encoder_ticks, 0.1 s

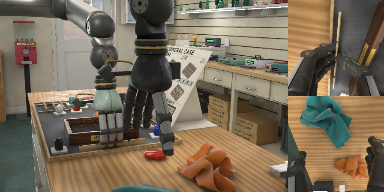R joints 131 68 -134 107 -81 11 34, 464 -444 147, 1 -1 -100, 0 100 -1, 126, tips 0 -75 145, 23 74 147, 0 74 147, -23 74 147. L joints 90 -7 -105 80 -67 3 88, 466 -154 30, 1 -14 -99, 1 99 -14, 0, tips 0 8 144, 23 -6 146, 0 -6 147, -23 -6 146. Torso joints 780. Base. Camera 230 -982 345, 37 90 -21, 93 -38 1
3537,2823,523,3266,1131,2176,2439,126,0,-75,145,23,74,147,0,74,147,-23,74,147,3077,1964,854,2960,1282,2078,3049,0,0,8,144,23,-6,146,0,-6,147,-23,-6,146,780,0,0,2048

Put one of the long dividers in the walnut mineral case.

3537,2823,523,3266,1131,2176,2439,126,0,-75,145,23,74,147,0,74,147,-23,74,147,3081,1964,858,2962,1279,2081,3051,0,0,-20,125,23,8,139,0,11,138,-23,9,138,780,0,0,2048
